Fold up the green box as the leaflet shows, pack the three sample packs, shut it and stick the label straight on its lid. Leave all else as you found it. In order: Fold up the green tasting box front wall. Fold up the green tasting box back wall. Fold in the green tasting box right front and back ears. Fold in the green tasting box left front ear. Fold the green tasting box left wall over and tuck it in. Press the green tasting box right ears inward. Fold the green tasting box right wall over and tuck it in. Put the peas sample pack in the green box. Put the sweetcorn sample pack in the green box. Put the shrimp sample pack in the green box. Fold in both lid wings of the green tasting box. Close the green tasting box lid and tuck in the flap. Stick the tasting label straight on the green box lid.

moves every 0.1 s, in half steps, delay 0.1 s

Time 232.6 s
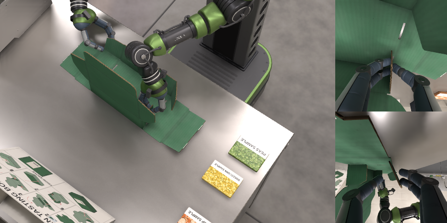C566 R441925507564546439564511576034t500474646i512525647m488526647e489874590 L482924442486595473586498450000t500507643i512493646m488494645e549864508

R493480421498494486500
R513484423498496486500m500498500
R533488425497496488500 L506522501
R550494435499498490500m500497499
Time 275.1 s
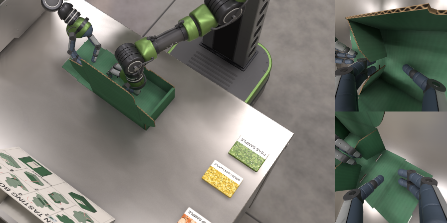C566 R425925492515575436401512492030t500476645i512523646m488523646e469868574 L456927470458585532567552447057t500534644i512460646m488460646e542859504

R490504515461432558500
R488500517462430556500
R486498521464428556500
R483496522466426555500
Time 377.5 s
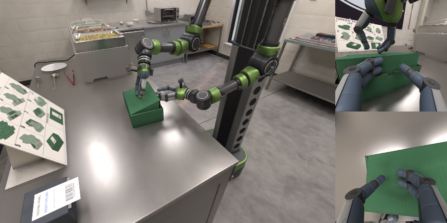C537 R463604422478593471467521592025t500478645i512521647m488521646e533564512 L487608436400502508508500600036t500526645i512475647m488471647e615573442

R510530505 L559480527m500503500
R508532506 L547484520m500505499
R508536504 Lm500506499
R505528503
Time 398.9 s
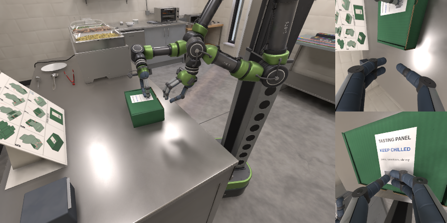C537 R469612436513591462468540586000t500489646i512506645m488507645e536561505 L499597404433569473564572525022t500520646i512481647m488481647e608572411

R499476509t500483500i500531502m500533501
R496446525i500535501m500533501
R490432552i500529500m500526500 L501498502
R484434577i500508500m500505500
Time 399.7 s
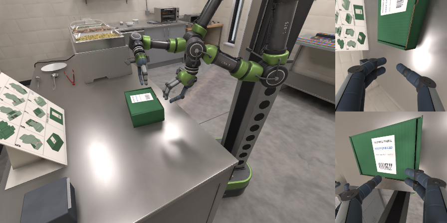C537 R465599452513591462468541586046t500471646i512535647m488534647e536562510 L499597404433569473564572525022t500520646i512481647m488481647e608572411

R474466612
R475466614
R480472593
R490482558
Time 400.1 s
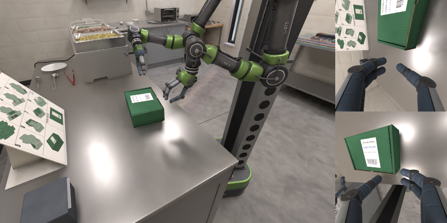C537 R460593471513591461468541586040t500471646i512528647m488528647e533561517 L499597404433569473564572525022t500520646i512481647m488481647e608572411

hold
hold
hold
R502498499
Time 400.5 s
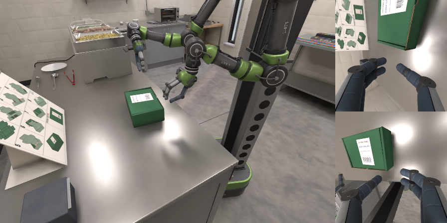C537 R459591478514591462468541586040t500471646i512528647m488528647e531560519 L499597404433569473564572525022t500520646i512481647m488481647e608572411

hold
hold
hold
hold
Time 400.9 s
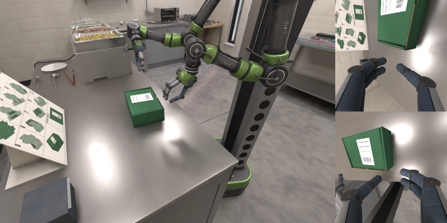C537 R459591478514591462468541586040t500471646i512528647m488528647e531560519 L499597404433569473564572525022t500520646i512481647m488481647e608572411

hold
hold
hold
hold
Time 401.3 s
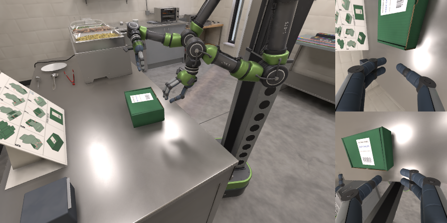C537 R459591478514591462468541586040t500471646i512528647m488528647e531560519 L499597404433569473564572525022t500520646i512481647m488481647e608572411

done
